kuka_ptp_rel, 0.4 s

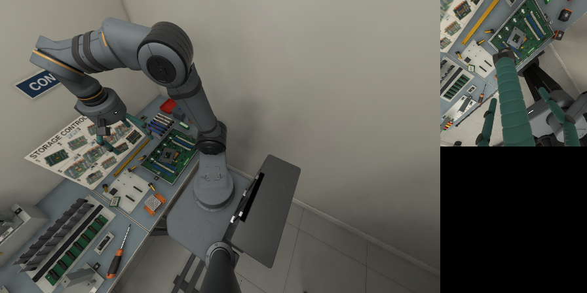R joints 58 -83 8 95 -27 92 -2, 421 0 349, -1 1 -100, 0 -100 -1, 128. Torso joints 863. Base. Camera -26 109 824, 25 -44 -86, -87 -49 0

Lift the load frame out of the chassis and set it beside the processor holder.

PTP_REL {A1 -0.12, A2 0.05, A3 0.14, A4 -0.13, A5 -0.03, A6 0.04, A7 0.05}
SET_base({forward 0.0, left -64.5, turn_left 0.01})
